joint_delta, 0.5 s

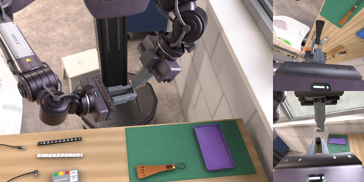R joints 99 42 -111 67 -5 77 -95, 603 -97 268, -20 94 -26, 98 17 -13, 17. L joints 115 -11 -113 24 -80 64 58, 616 -82 316, -5 -54 -84, 96 19 -18, 0. Torso joints 662. Camera 1047 -225 836, -60 20 -77, 29 96 3

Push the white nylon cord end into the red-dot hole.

R504510498522499488500483 L490532583534469423495500
